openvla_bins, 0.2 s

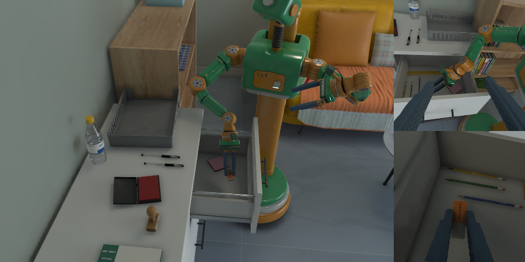R 138 176 1470, 1 100 -3, -100 1 -3, 20. L 348 -115 1260, -80 19 57, 22 -79 57, 80. Camera 1136, 0 -78 -62

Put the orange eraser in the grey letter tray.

119 106 118 128 153 147 0 128 128 128 128 128 128 255
